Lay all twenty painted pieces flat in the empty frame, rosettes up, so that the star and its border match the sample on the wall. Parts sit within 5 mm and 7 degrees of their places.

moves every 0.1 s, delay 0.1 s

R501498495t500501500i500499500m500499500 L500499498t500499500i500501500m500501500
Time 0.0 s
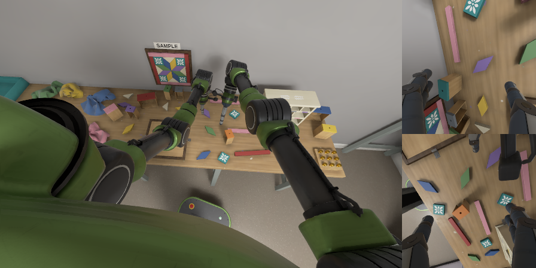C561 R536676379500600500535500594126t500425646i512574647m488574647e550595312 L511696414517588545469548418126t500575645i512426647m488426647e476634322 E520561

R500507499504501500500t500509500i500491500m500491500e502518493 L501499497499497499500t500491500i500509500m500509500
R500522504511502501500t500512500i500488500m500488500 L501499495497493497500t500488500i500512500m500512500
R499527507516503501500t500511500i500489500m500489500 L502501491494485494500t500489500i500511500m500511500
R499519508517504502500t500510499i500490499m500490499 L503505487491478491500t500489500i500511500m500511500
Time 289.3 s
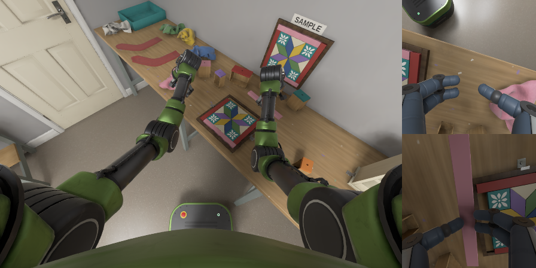C560 R589665389501600499419500441015t500483629i512516630m488516630e561640300 L477662407500600499419500559029t500523629i512477631m488477631e464623314 E500560

B506507523
hold
hold
hold
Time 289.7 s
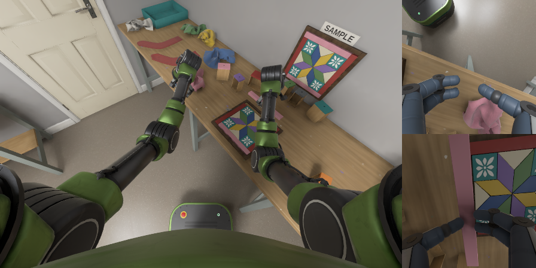C560 R589664388501600499419500441015t500483629i512516630m488516630e565641298 L478662406500600500419500559029t500523629i512477631m488477631e469623314 E500560

hold
hold
hold
hold
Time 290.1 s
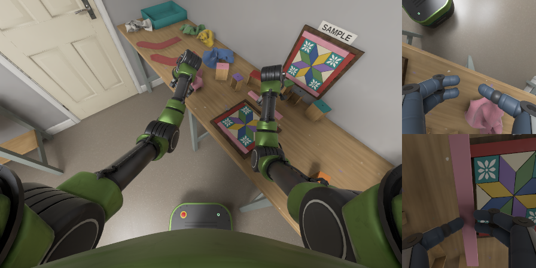C560 R589665389501600499419500441015t500483629i512516630m488515630e564640299 L477662407499600500419500559029t500523629i512477631m488477631e467623315 E500560

hold
hold
hold
hold
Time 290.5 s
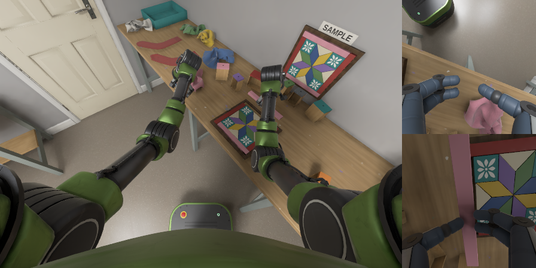C560 R589664389501600499419500441015t500483629i512516630m488515630e564640299 L477662407500600500419500559029t500523629i512477631m488477631e467623315 E500560

hold
R498504499
R497511499
R496525498
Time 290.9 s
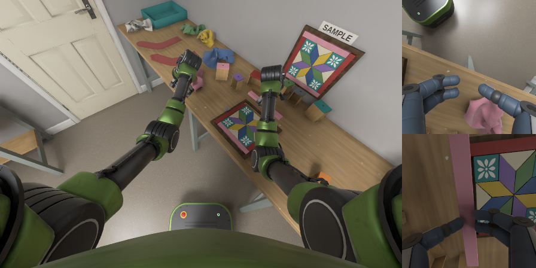C560 R589665389501600499419500441015t500483629i512516630m488515630e564640299 L477662407500600500419500559029t500523629i512477631m488477631e467623315 E500560

R496534499
R497534499
R498527499
R499517499
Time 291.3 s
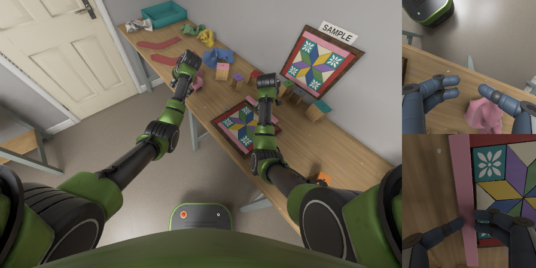C560 R588675389501600499419500441015t500483629i512516630m488515630e563642296 L477662407500600500419500559029t500523629i512477631m488477631e467623315 E500560

hold
R499502499
hold
hold
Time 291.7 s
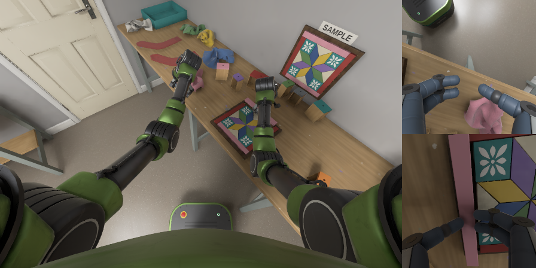C560 R588679389501600499419500441015t500483629i512516630m488515630e563643295 L477662407500600500419500559029t500523629i512477631m488477631e467623315 E500560

hold
R499500499
R499502499
R499505499
R499506499500499500500
R499506499
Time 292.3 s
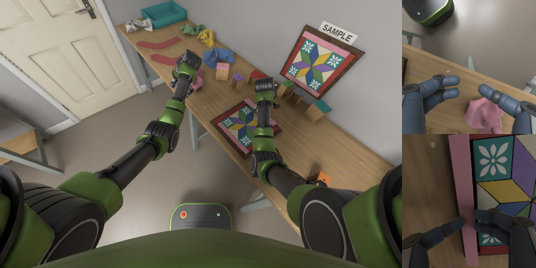C560 R587680389501600499419500441015t500483629i512516630m488515630e563643295 L477662407500600500419500559029t500523629i512477631m488477631e467623315 E500560

R499506499
R499505498
R498503496
R498500494
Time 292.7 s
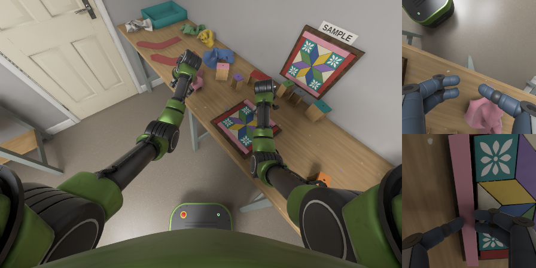C560 R587682389501600499420500441015t500483629i512516630m488515630e563644294 L477662407500600500419500559029t500523629i512477631m488477631e467623315 E500560

R497499493
R498500494
R498501496
R499503498
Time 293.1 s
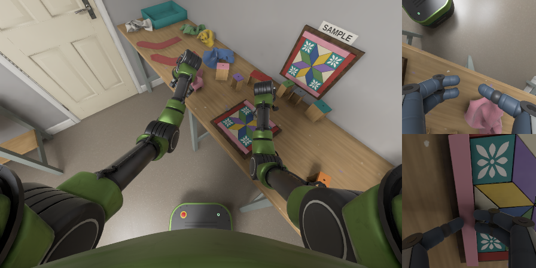C560 R587683387501600499420500441015t500483629i512515630m488515630e563645293 L477662407500600500419500559029t500523629i512477631m488477631e467623315 E500560

R499503499
hold
R500501500
R500500500500500500500t500507496i500497499m500496498
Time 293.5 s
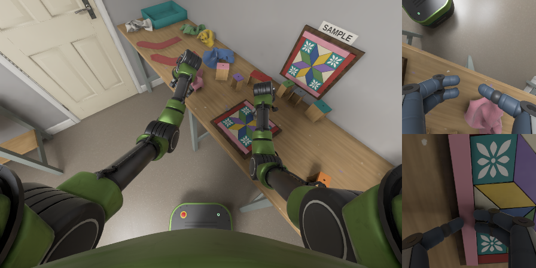C560 R587684387501600499420500441015t500483629i512515630m488515630e562645293 L477662407500600500419500559029t500523629i512477631m488477631e467623315 E500560

hold
hold
Rt500506497
R499498499t500502499i500498499m500498499
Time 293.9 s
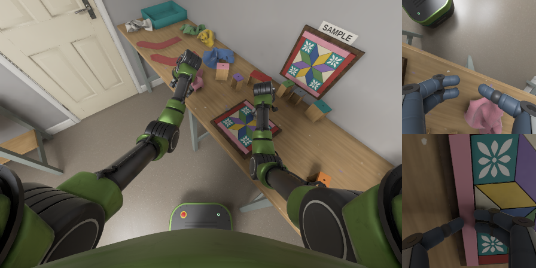C560 R587684388501600499419500441015t500484629i512516631m488516631e563645293 L477662407500600500419500559029t500523629i512477631m488477631e467623315 E500560

Rt500499500i500501500m500501500
R499498499t500498500i500502500m500502500
Rt500496500i500504500m500504500
Rt500494500i500506500m500506500
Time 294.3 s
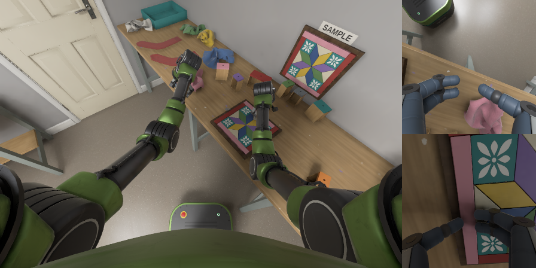C560 R587684388501600499420500441017t500482629i512517631m488517631e562645293 L477662407500600500419500559029t500523629i512477631m488477631e467623315 E500560

hold
Rt500496501
hold
R500497499m500501500
R500496499
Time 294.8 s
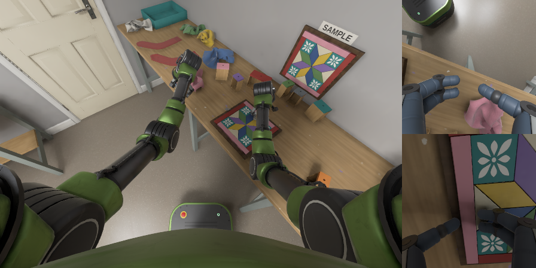C560 R587684388501600499420500441028t500477629i512522631m488522631e562645293 L477662407500600500419500559029t500523629i512477631m488477631e467623315 E500560

R499492499
R499488499
R499483499
R499479500
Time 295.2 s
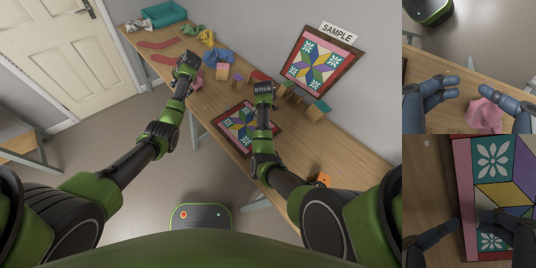C560 R587683388501600499420500441029t500476630i512522631m488522631e563644293 L477662407500600500419500559029t500523629i512477631m488477631e467623315 E500560

R501476507
R503475517
R506474530
R508472542
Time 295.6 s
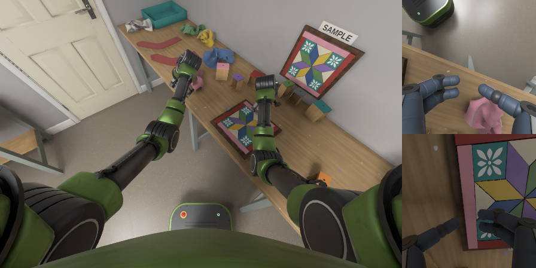C560 R587675390501600499420500441029t500476630i512522631m488522631e563642297 L477662407500600500419500559029t500523629i512477631m488477631e467623315 E500560

R510470551
R512468556
R512469557501500500500
R511470554
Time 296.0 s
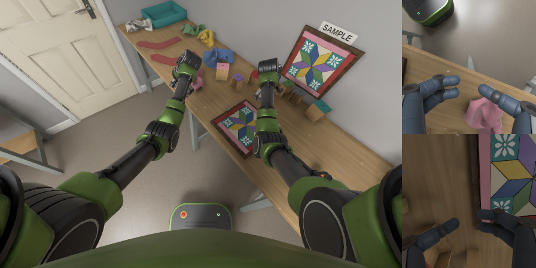C560 R590666405501600498419499441029t500476630i512522631m488522631e565629311 L477662407500600500419500559029t500523629i512477631m488477631e467623315 E500560

R509474546
R507479537
R504485526
R502490516
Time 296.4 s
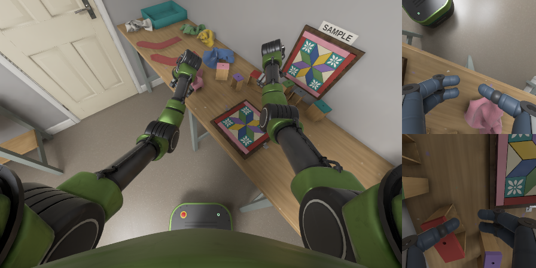C560 R594659420500600499420499441029t500476630i512522631m488522631e568608326 L477662407500600500419500559029t500523629i512477631m488477631e467623314 E500560

R501494508
R500496503501500500500
hold
hold
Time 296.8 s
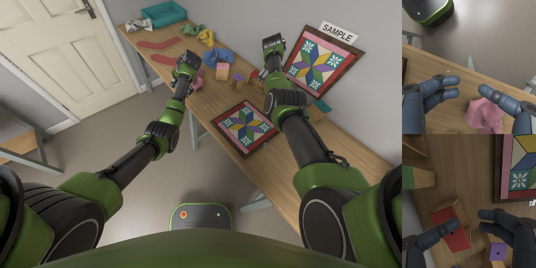C560 R595656427500600499420500441029t500476630i512522631m488522631e569598330 L477662407500600500419500559029t500523629i512477631m488477631e467623314 E500560

hold
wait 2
R499498496
hold
R499498495
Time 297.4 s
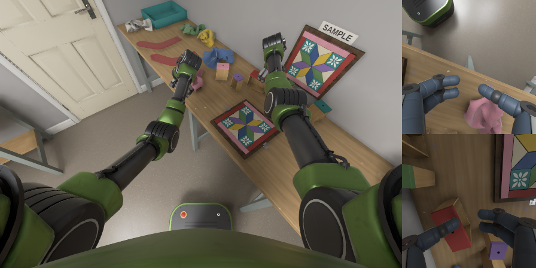C560 R595655427500600500419500441029t500476630i512522631m488522631e569598330 L477662407500600500419500559029t500523629i512477631m488477631e467623314 E500560

hold
hold
hold
hold
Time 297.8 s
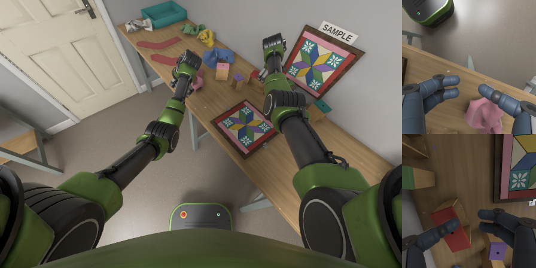C560 R595655427500600500419500441029t500476630i512522631m488522631e569600330 L477662407500600500419500559029t500523629i512477631m488477631e467623314 E500560

hold
hold
hold
hold
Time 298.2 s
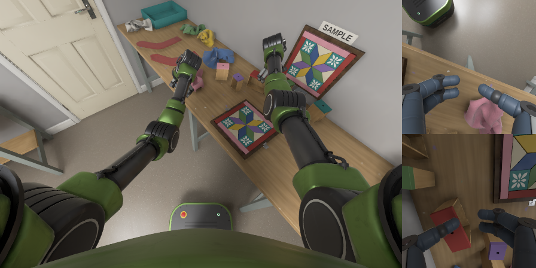C560 R595655426500600500419500441029t500476630i512522631m488522631e569600330 L477662407500600500419500559029t500523629i512477631m488477631e467623314 E500560

hold
hold
hold
hold
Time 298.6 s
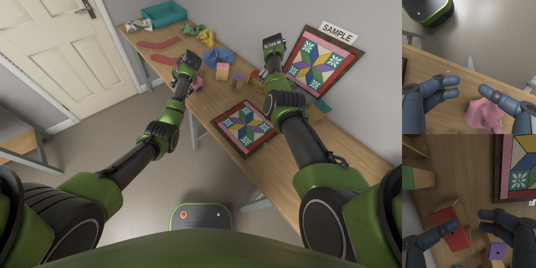C560 R595655426500600500419500441029t500476630i512522631m488522631e569600330 L477662407500600500419500559029t500523629i512477631m488477631e467623314 E500560

done
